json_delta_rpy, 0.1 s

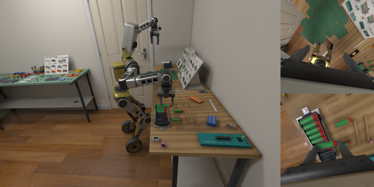R 173 -628 97, 3 3 -100, 87 -50 1, 64. L 357 80 408, 0 0 -100, 21 -98 0, 110. Base. Camera -164 -1367 612, 18 87 -46, 96 -25 -9

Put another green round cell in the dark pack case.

{"right": {"position": {"x": -9.9, "y": 1.0, "z": -6.7}, "rotation": {"roll": -0.4, "pitch": 0.3, "yaw": 2.1}, "grip": 0.49}}
